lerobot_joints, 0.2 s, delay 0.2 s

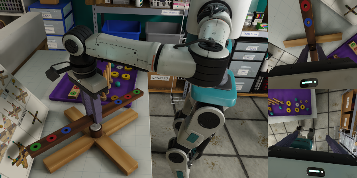R joints 140 38 -93 116 -42 98 -100, 278 -128 347, 0 0 -100, 0 -100 0, 128. L joints 65 90 -63 93 -86 94 65, 359 537 105, -4 -7 -100, 88 -48 0, 34. Torso joints 388. Base. Camera 102 991 568, 22 -79 -57, -95 -29 3
{"right_j1.pos": 140.4, "right_j2.pos": 38.1, "right_j3.pos": -92.7, "right_j4.pos": 115.6, "right_j5.pos": -41.6, "right_j6.pos": 97.9, "right_j7.pos": -99.8, "right_grip.pos": 100, "left_j1.pos": 64.9, "left_j2.pos": 90.2, "left_j3.pos": -63.0, "left_j4.pos": 93.1, "left_j5.pos": -85.5, "left_j6.pos": 94.0, "left_j7.pos": 64.6, "left_grip.pos": 26, "t1.pos": 387.8, "forward.pos": 0.0, "left.pos": 0.0, "turn_left.pos": 0.0}

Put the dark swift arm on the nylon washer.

{"right_j1.pos": 140.4, "right_j2.pos": 38.2, "right_j3.pos": -92.7, "right_j4.pos": 115.7, "right_j5.pos": -41.6, "right_j6.pos": 97.9, "right_j7.pos": -99.8, "right_grip.pos": 100, "left_j1.pos": 64.0, "left_j2.pos": 90.2, "left_j3.pos": -63.7, "left_j4.pos": 92.9, "left_j5.pos": -85.6, "left_j6.pos": 92.4, "left_j7.pos": 64.4, "left_grip.pos": 1, "t1.pos": 387.8, "forward.pos": -0.1, "left.pos": 0.0, "turn_left.pos": 0.0}
